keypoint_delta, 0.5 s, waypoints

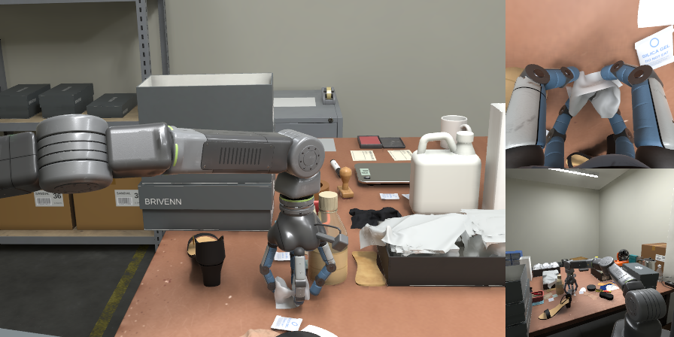R 65 556 1042, 0 100 0, -100 0 -2, 44, tips 0 -29 146, 30 0 146, 0 30 146, -30 0 146. Camera 578, -1 30 95, 100 3 0

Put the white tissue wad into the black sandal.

R500500500486500500514500500t500508500i493500500m500493500r507500500
